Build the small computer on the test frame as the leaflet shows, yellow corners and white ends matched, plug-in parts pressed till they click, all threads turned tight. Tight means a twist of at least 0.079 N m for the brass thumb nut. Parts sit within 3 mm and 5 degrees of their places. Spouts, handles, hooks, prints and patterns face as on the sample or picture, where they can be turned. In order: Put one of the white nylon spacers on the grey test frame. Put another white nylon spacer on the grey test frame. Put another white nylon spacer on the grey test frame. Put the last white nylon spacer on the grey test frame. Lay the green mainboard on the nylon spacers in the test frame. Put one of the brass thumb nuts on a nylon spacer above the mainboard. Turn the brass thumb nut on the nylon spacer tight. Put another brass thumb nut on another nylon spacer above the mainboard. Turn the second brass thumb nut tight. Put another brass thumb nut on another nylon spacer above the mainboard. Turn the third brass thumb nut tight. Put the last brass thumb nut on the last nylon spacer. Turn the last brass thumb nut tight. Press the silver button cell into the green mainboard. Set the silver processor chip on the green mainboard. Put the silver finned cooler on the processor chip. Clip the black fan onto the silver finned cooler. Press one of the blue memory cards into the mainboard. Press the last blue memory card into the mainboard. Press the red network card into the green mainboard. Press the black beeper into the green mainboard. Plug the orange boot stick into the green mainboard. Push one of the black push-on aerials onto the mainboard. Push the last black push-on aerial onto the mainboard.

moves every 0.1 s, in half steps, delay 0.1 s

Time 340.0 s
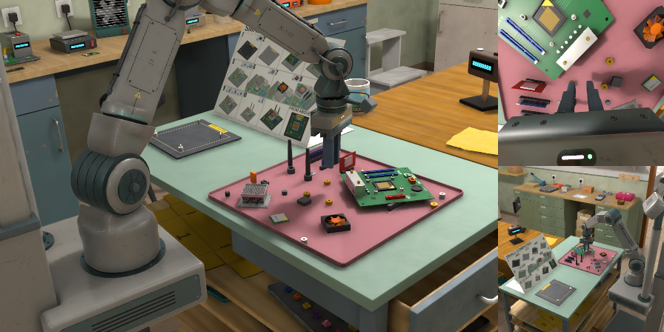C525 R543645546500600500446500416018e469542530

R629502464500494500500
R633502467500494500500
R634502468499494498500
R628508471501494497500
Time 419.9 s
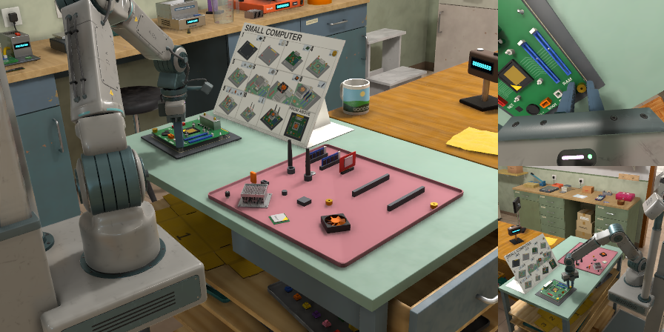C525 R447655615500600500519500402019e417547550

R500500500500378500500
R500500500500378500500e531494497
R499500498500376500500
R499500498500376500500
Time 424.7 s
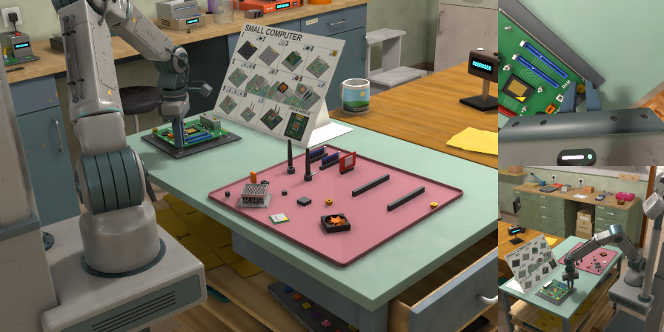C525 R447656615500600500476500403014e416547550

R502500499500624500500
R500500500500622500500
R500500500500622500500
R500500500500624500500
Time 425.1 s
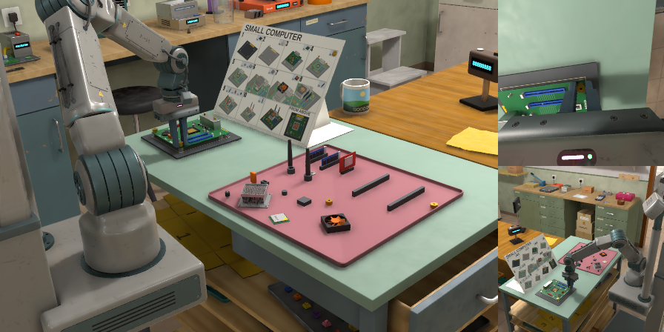C525 R447656615500600500410500456014e407551552

R500500500500620500500e456532513
R500500500500602500500
R500500500500572500510
R500500500500516500505
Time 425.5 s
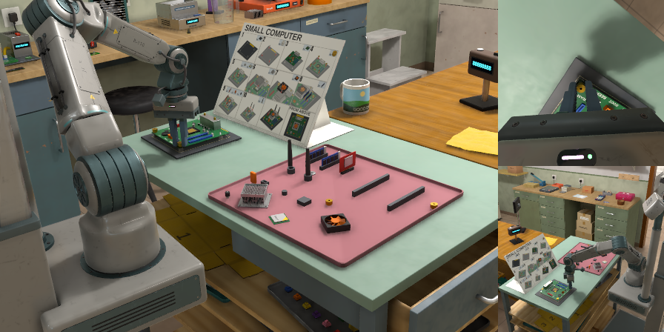C525 R447656615500600500405500532017e398557554

R501500497500462500500
R501500497500416500500
R502500499500390500500
R500500500500378500500e540476491
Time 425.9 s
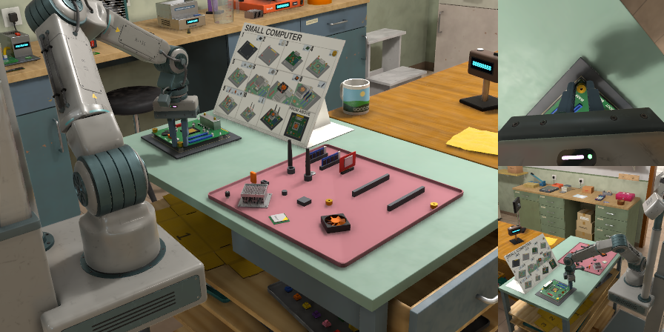C525 R448656615500600500400500500019e400555553

R500498500500376500500
R499498498500376500500
R500498500500376500500
R500500500500378500500
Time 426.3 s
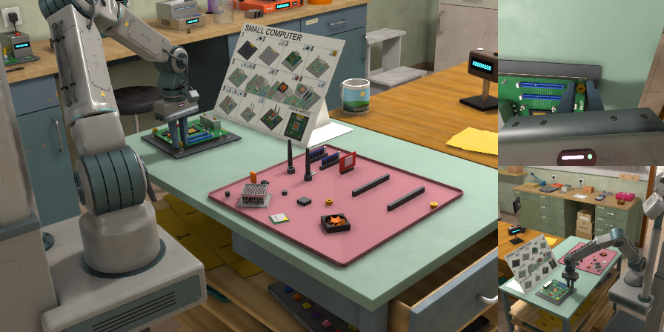C525 R447656615500600500436500423019e409550551

R500500500500378500500
R502500499500378500500
R502500499500376500500e535488495
R500500500500376500500
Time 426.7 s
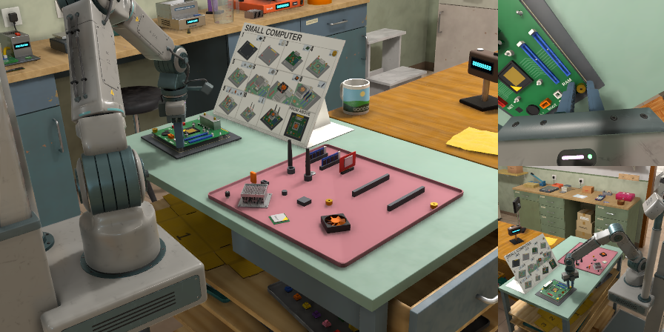C525 R448656615500600501518501402019e418546549

R497500499500376500500
R500498500500378500500
R502498499500378500500
R500500500500376500500
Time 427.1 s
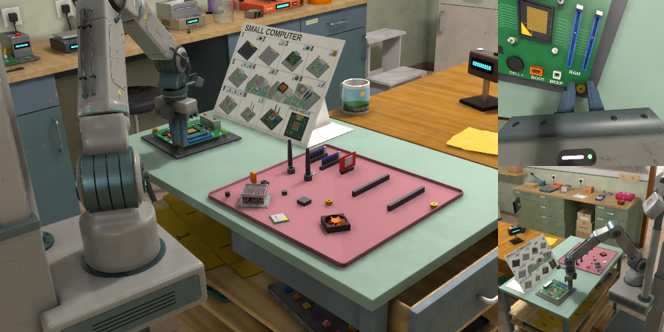C525 R447656615500600501587500451019e425544548

R499500498500376500500e528498496
R500500500500378500500
R500500500500378500500
R502500499500376500500
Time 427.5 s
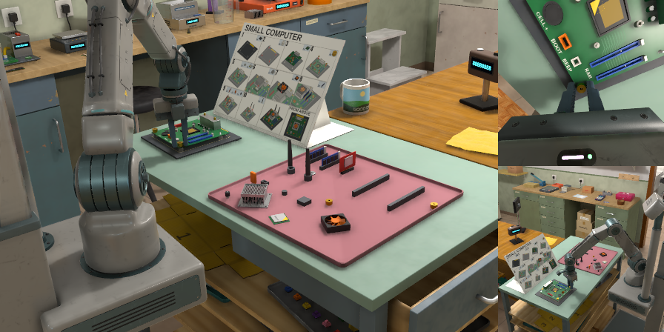C525 R447656615500600500594500535019e432544547

R499500498500376500500
R500500500500378500500
R500500500500378500500
R500500500500376500500e526500496
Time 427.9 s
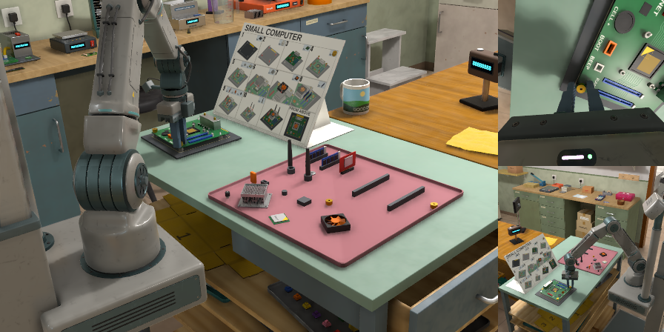C525 R448656615500600500533500594019e439543546

R500498500500376500500
R500500500500378500500
R502500499500378500500
R499500498500376500500
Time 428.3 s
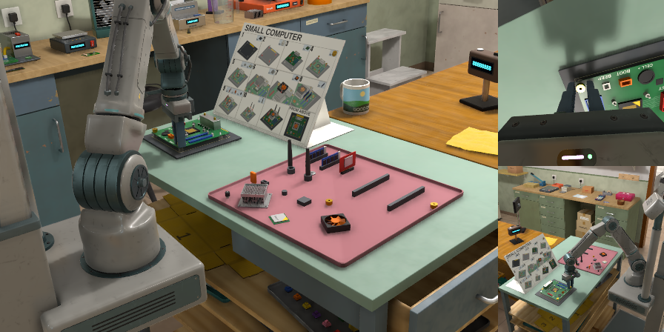C525 R448656615500600500449500586019e446544546

R499500498500380500500
R500500500500398500500
R500500500501424502500e518504497
R500500500501458502500
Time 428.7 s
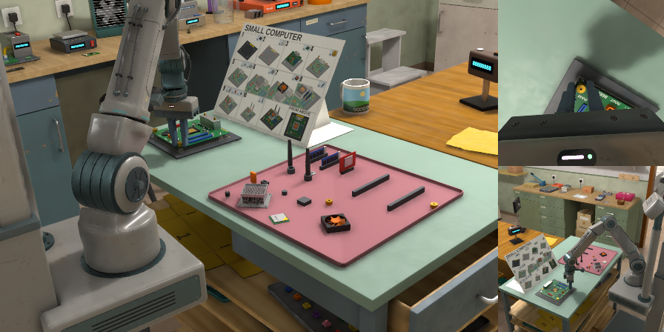C525 R447656615501600500403501525019e453545545

R500500500500484500500
hold
hold
R500500500500528500481
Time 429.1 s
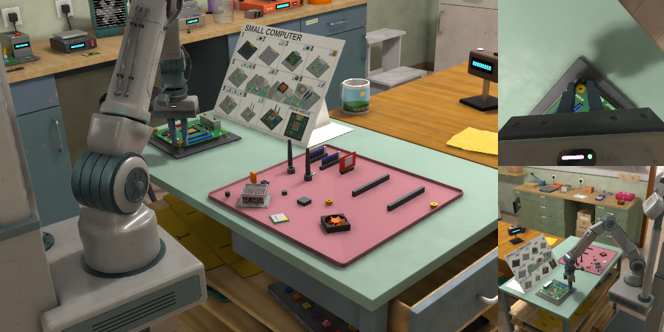C525 R447656615501600500401501513019e454545545

R500498500500558500500
R500498500500588500500
R500498500500610500500
R500498500500620500500
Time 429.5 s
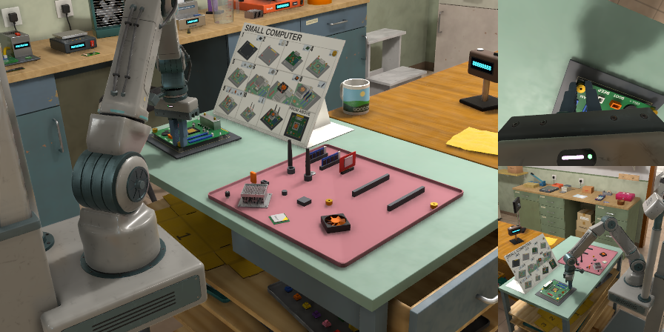C525 R448656615500600500417500555014e451545545

R500498500500624500500
R500498500500624500500e460494502
R500498500500624500500
R500498500500622500500
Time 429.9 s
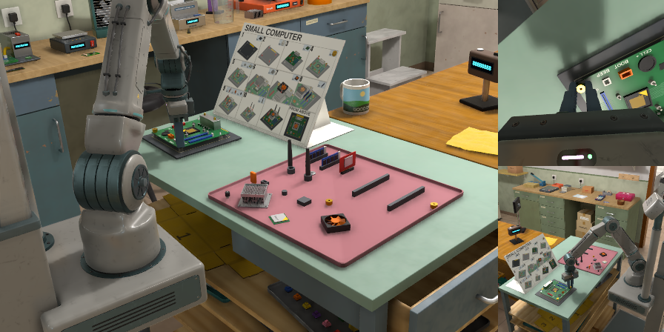C525 R448656615500600500489500599014e444544546

R500498500499622498500
R500498500499622498500
R500498500500624500500
R500498500500624500500
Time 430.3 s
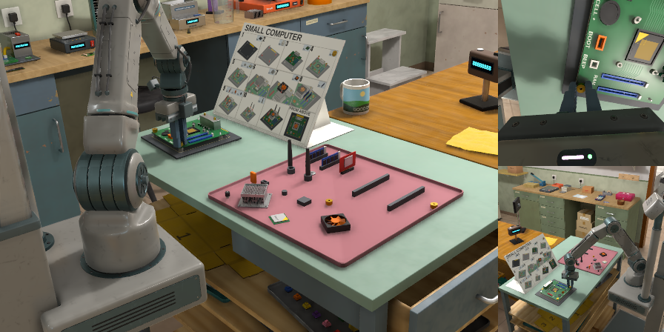C525 R447656615500600500569500572014e438543546

R500498500500622500500e460502507
R500498500500622500500
R500498500500624500500
R500500500500624500500
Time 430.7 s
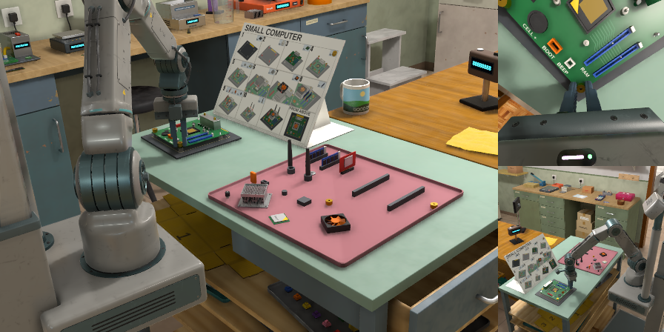C525 R447656615500600500600500494014e430544548

R500500500500622500500
R500500500500622500500
R500500500500624500500
R500500500500624500500e458514507
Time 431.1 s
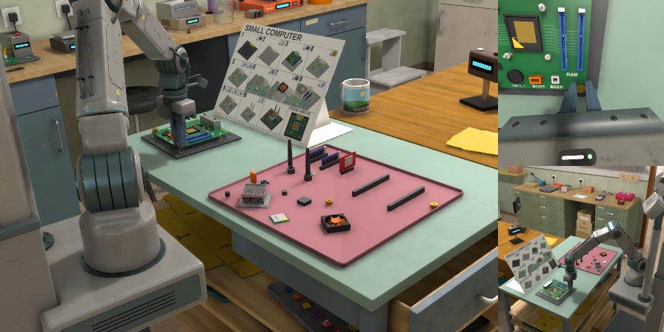C525 R447656615500600500559500419014e424545549

R500500500500622500500
R500500500500622500500
R500500500500624500500
R500500500500624500500
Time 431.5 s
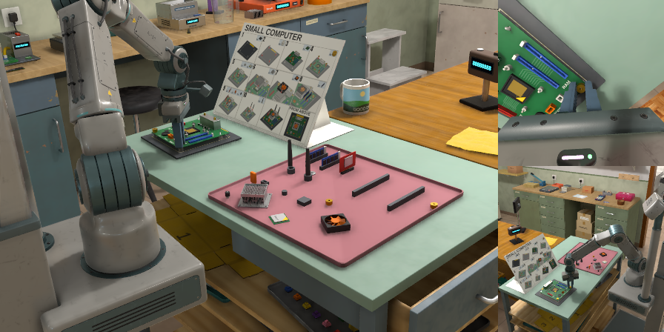C525 R447656615500600500476500403014e415547550

R500500500500622500500e453522511
R500500500500622500500
R500500500500624500500
R500500500500624500500
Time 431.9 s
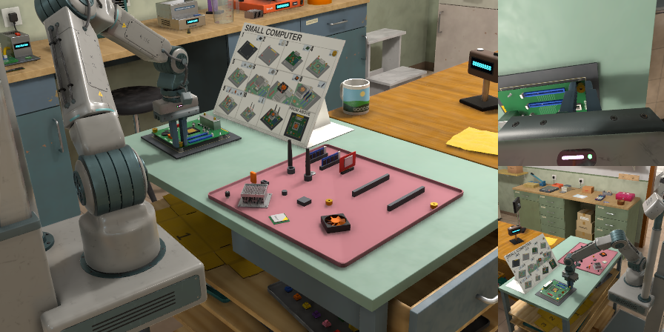C525 R447656615500600500410500456014e406551552

R500500500500620500500
R500500500500600500500
R500500500500572500510e472524511
R500500500500516500505
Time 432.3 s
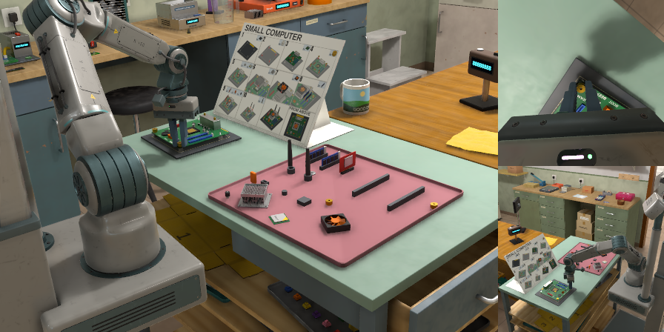C525 R447656615500600500405500531014e399557554

R502500499500462500500
R502500499500416500500
R502500499500392500500
R500500500500380500500
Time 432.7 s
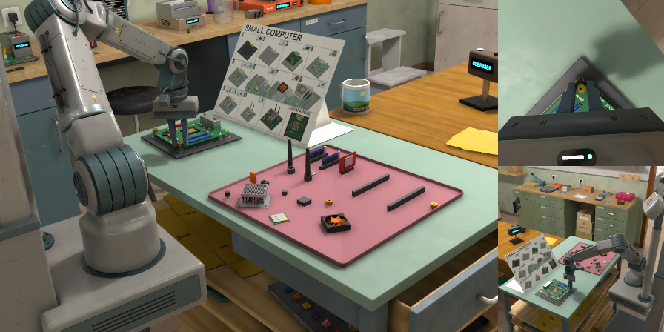C525 R447656615500600500400500500019e400556554

R502498499500378500500
R502498499500376500500e540478491
R499500498500376500500
R497500499500378500500
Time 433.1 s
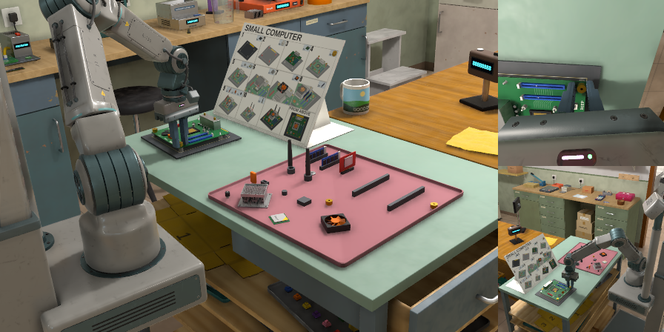C525 R448656615500600500436501423019e409550552

R500500500500378500500
R502498499500378500500
R500500500500378500500
R500498500500378500500e534492494
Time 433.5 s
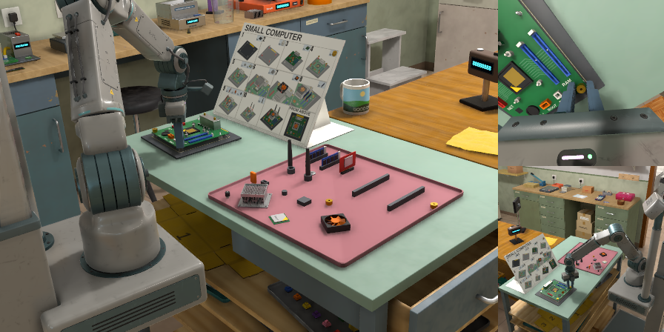C525 R448656615500600501517501401019e417546550

R500500500498378501500
R500500500500378500500
R502500499500378500500
R500500500500378500500
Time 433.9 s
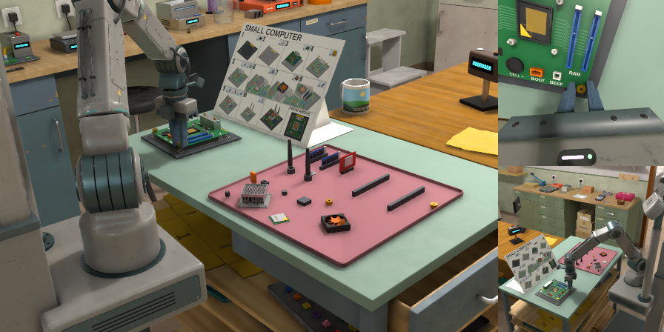C525 R447656615500600500586500449019e425545548

R500498500500378500500
R500500500500378500500e528496496
R501500497500378500500
R499500498500376500500
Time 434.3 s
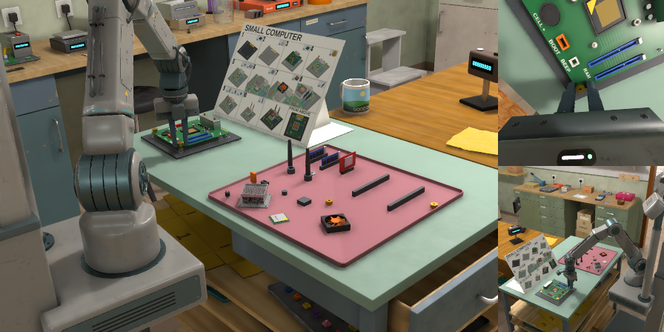C525 R448656615500600500594500533019e432544547

R500500500500376500500
R500500500500378500500
R500500500500378500500
R502500499500378500500e528500496
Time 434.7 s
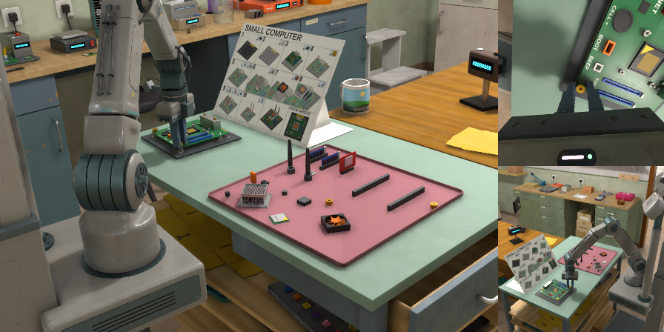C525 R447656615500600500536500593019e439543546

R500500500500378500500
R498500501500378500500
R500500500500378500500
R502500499500378500500
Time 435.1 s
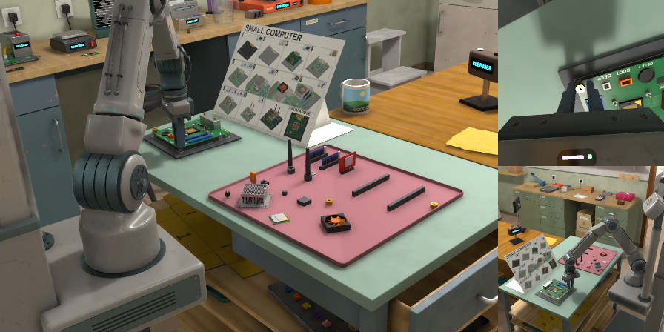C525 R447656615500600500452500588019e446544546

R500500500500382500500
R500498500500400500500e524504495
R500498500500422500500
R499500498500456500500
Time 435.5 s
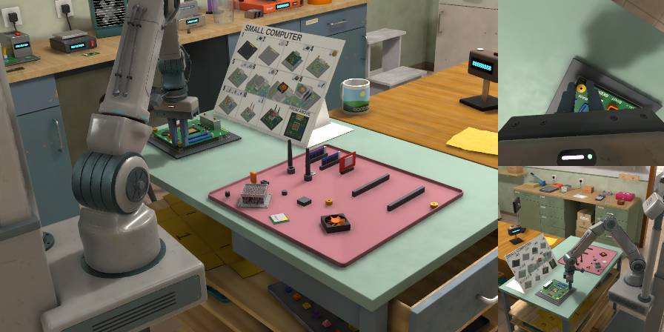C525 R448656615501600500404501529019e452545545

hold
hold
hold
R500500500501526502482
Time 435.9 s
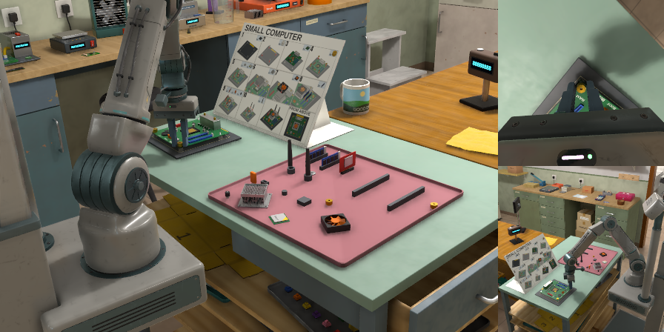C525 R447656615501600500401501517019e454545545

R500500500501556502500
R500498500500588500500
R500500500500610500500
R500500500500620500500
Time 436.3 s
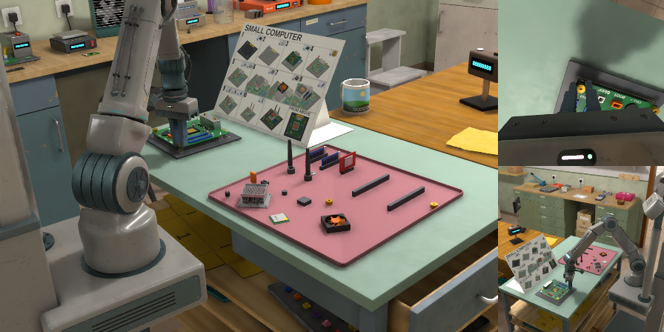C525 R447656615500600500419500558013e451545545

R500500500500622500500e461494504
R500500500500622500500
R500500500500622500500
R500500500500622500500
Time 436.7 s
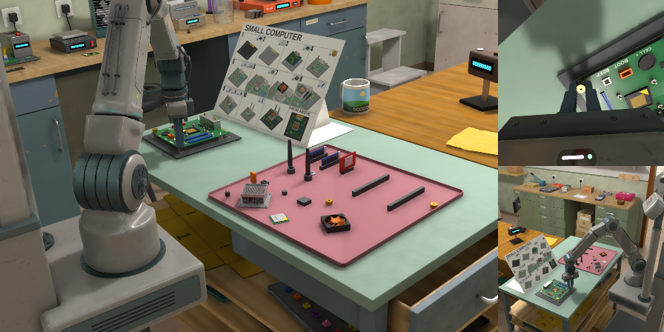C525 R447656615500600500492500600013e444544546

R500500500500622500500
R500500500500622500500
R500498500500624500500e462500506
R500498500500624500500
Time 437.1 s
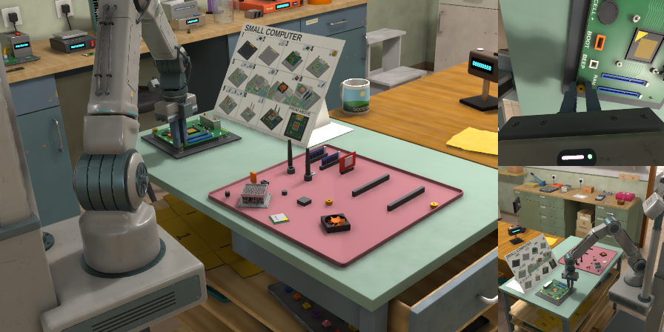C525 R447656615500600500571500571013e438543546

R500498500500622500500
R500498500500622500500
R500500500500622500500
R500500500500622500500
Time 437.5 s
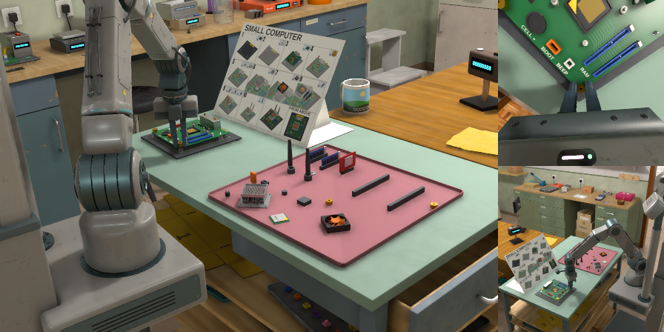C525 R447656615500600500600500491013e430544548

R500500500500622500500e460508507
R500500500500622500500
R500500500500622500500
R500500500500622500500
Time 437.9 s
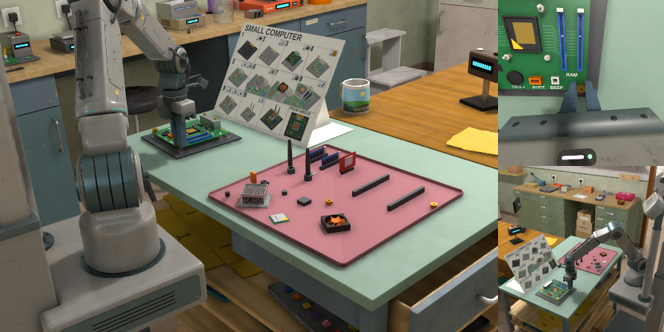C525 R447656615500600500558500419013e423545549

R500500500500624500500
R500500500500624500500e456516508
R500500500500618500500
R500500500500476500500
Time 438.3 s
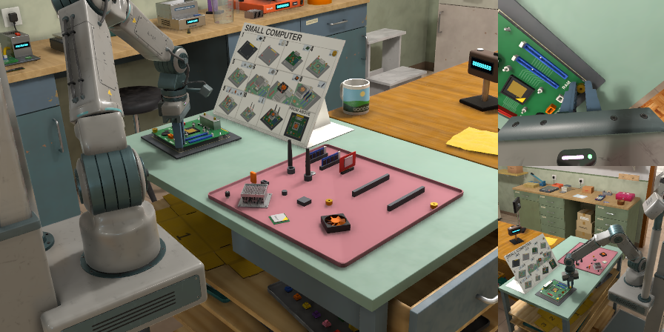C525 R447656615500600500476500403013e415547550

hold
hold
hold
hold
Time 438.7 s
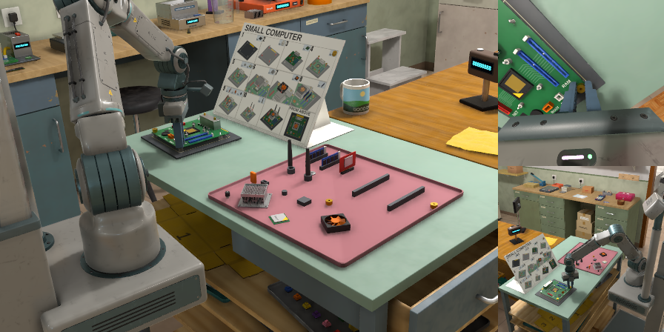C525 R447656615500600500496500400013e416547550

R500500500500510500500
R500500500500520500500
R500500500500518500500
hold
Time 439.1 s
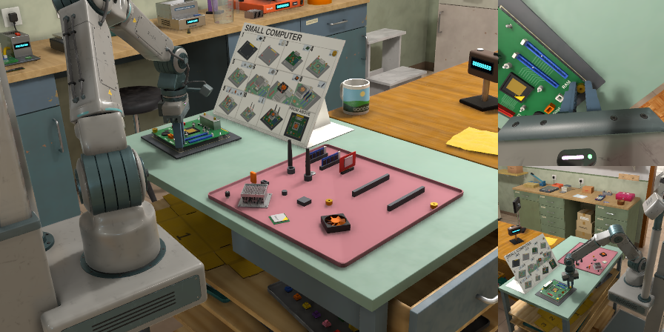C525 R447656615500600500488500401013e416547550

hold
R500500500500500500510
R500500500500500500506
hold
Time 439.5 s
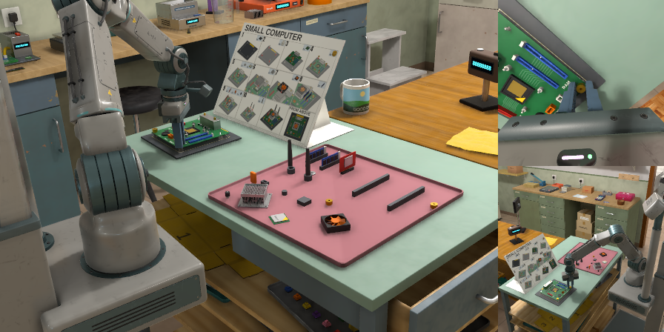C525 R447656615500600500487500401023e415547550

hold
R502494499
R501468497
R504438494500496500500
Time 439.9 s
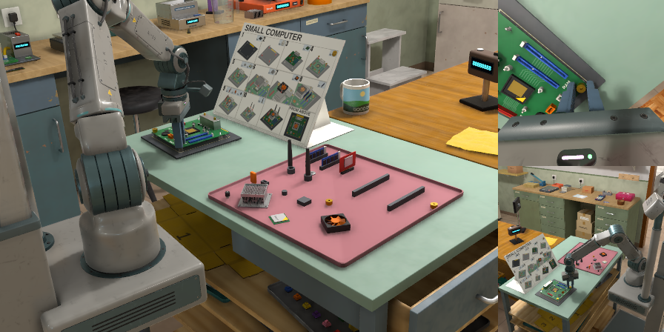C525 R448655615500600500487500401019e416547550

R522432479500488500500
R545444460500480500506
R570470437500468500500
R587490420500458500500
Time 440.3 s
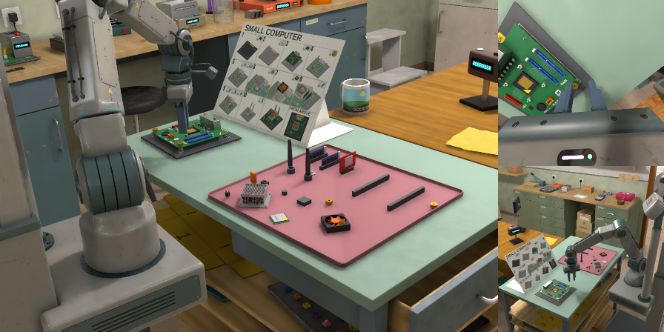C525 R453643610500600500497500400025e419541542

R598504409500448500500
R602508408500444500500
R602508408500438500500
R600508408498434501500
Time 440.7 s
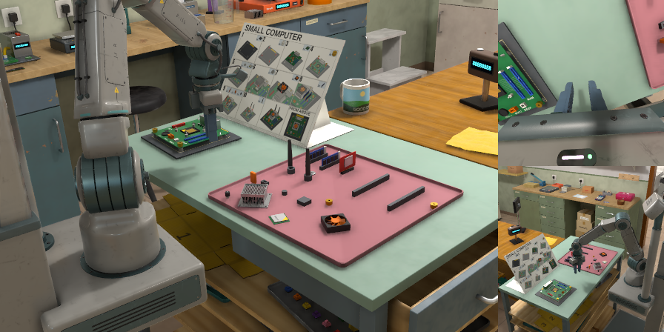C525 R473644591500600501533501406025e430535533

R600508408497432499500e544490475
R600510408499430498500e542494480
R600510408500430500500
R602510408500430500500
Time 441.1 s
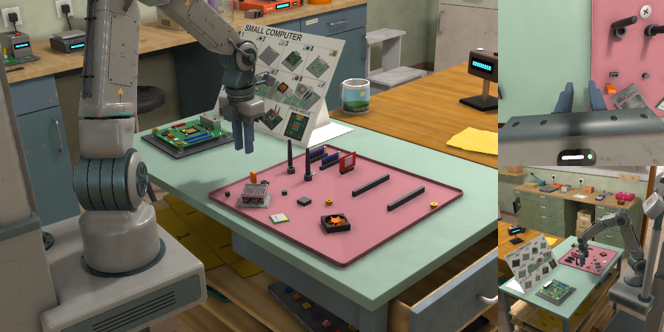C525 R494646572500600500573500432025e440533527

R602508408499432498500
R600508408499434498500
R600508408500438500500
R600510408500442500500
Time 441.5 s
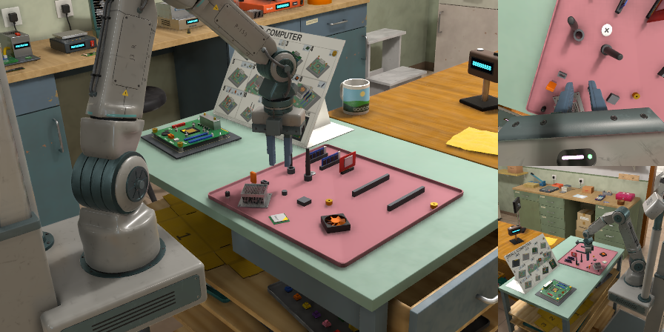C525 R514647553500600500596500473025e451533523

R596514410499448498500e561518496
R590518416499456498500
R568530438499470498500
R546538459500480500500
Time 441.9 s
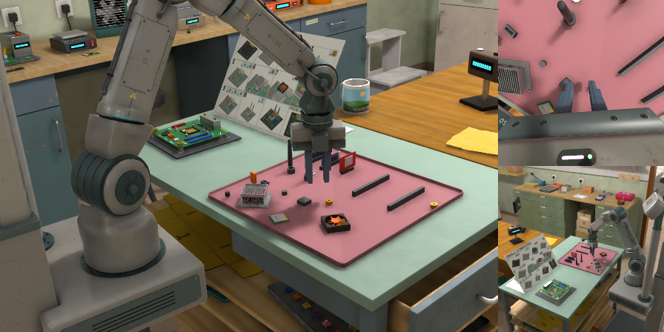C525 R533650535500600500600500507025e464537522

R521528481
R506510493
hold
hold
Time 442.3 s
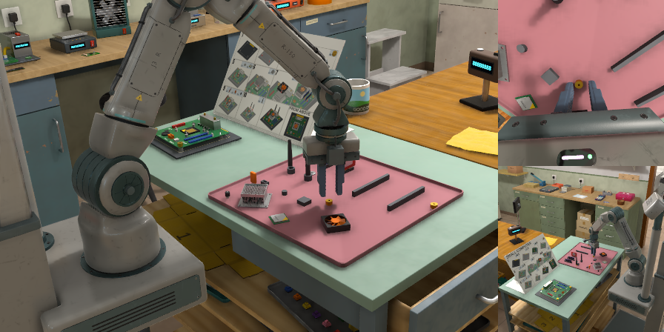C525 R537655531500600500599500513025e471540522

R497502497
R493506494499502498500
R493514494
R497520499
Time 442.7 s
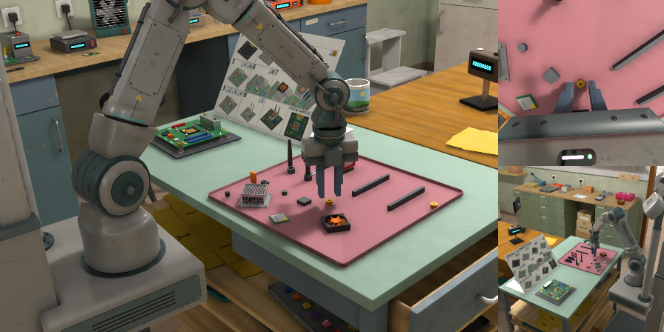C525 R536656531501600500599499512025e470540522

R500520500
R500518500
R499512498
R500508500
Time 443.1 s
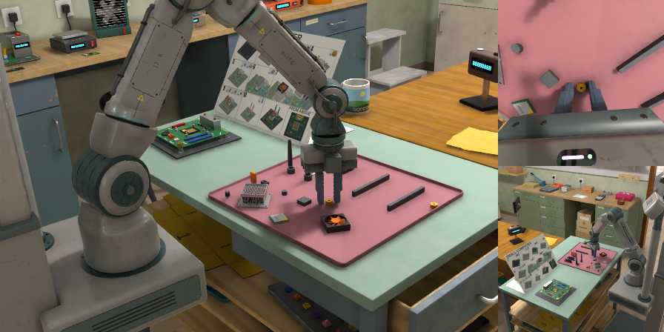C525 R536660531501600500599499512025e472541523

hold
hold
R500500500500500500475
hold
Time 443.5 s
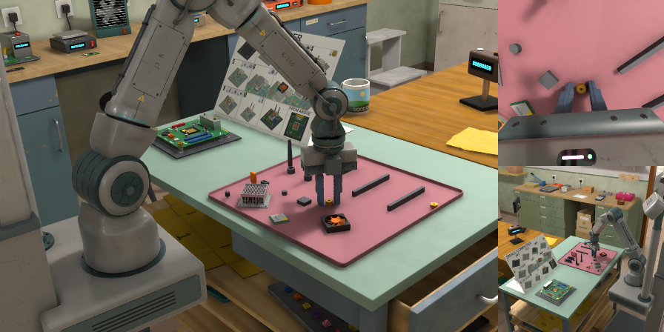C525 R536660531501600500599499512025e473541523

hold
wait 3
R498468505500494500500
R492440514500486500500
R476430537500474500500
